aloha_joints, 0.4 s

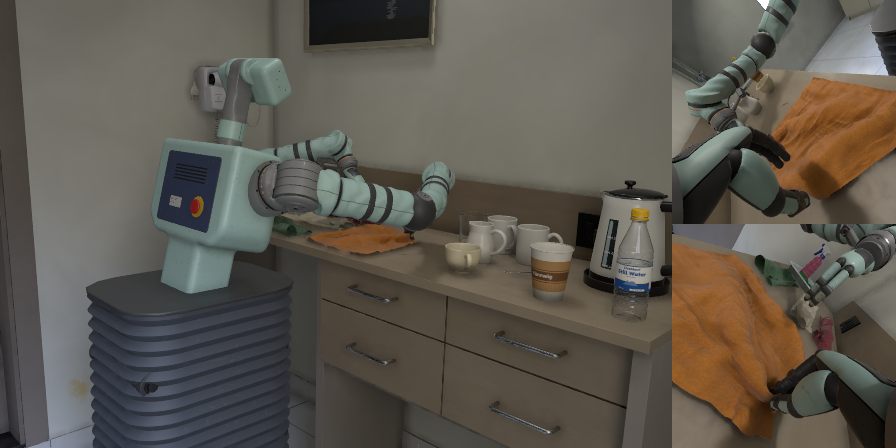R joints 79 41 -42 65 121 -92 -27, 639 -116 862, 6 -1 -100, 7 100 0, 0, tips 12 36 105, 20 43 106, 4 41 106. L joints 89 45 -51 78 131 -91 -19, 584 55 931, 5 0 -100, 9 100 0, 40, tips 13 -13 104, 17 -66 105, 3 -66 105. Torso joints 152. Base. Camera -782 -1291 1259, 68 71 -20, 73 -69 2
[1.547, 0.777, -0.895, 1.367, 2.289, -1.584, -0.338, 0.50, 0.013, -0.013, 0.104, 0.017, -0.066, 0.105, 0.003, -0.066, 0.105, 1.381, 0.715, -0.740, 1.143, 2.119, -1.599, -0.477, 0.00, 0.012, 0.036, 0.105, 0.020, 0.043, 0.106, 0.004, 0.041, 0.106, 0.152, 0.000, 0.000, 0.000]

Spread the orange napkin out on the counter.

[1.547, 0.777, -0.895, 1.367, 2.290, -1.584, -0.339, 0.50, 0.013, -0.013, 0.104, 0.017, -0.066, 0.105, 0.003, -0.066, 0.105, 1.371, 0.702, -0.739, 1.117, 2.128, -1.602, -0.491, 0.00, 0.014, 0.052, 0.099, 0.016, 0.030, 0.100, 0.004, 0.035, 0.102, 0.152, 0.000, 0.000, 0.000]
